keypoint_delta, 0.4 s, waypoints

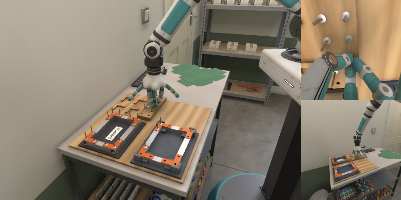R 6 509 855, 0 100 0, 11 0 -99, 0, tips 0 -7 147, 110 -36 132, 5 6 148, -5 6 147, -110 -36 131. Base. Camera 560, -1 50 87, 100 3 0

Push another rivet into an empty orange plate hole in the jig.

R501473498t500508496i491503507m495494495r505495495l509503508 B500500500
